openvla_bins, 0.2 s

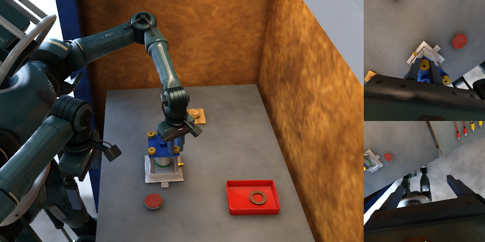R -217 142 956, -1 75 66, -17 65 -74, 110. L -19 91 1368, -2 75 66, -84 35 -41, 23. Base. Camera 1105, 2 -75 -66

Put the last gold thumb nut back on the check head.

128 128 128 128 128 128 255 128 128 128 128 129 129 79 128 128 128
